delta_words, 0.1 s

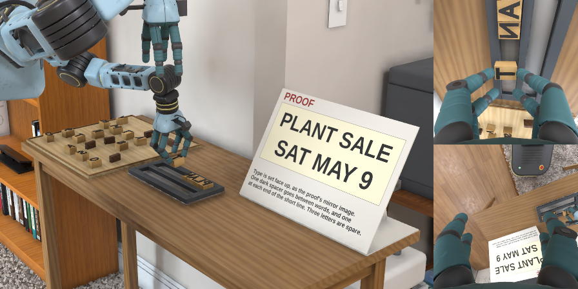R -111 311 1335, 0 100 0, -30 0 95, 112, tips 19 -66 131, 19 66 131, -19 66 131, -19 -66 131. L -124 664 1758, 6 99 15, -77 14 -62, 31, tips 18 23 131, 19 -24 132, -19 -19 130, -19 19 131. Base. Camera 736, 0 34 94, 100 0 0

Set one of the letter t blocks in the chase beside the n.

R right 0t500500500i500500500m500500500r500500500 L right 17 down 5 near 21 tipright 1 close 15t500498499i500503499m500499500r500501500
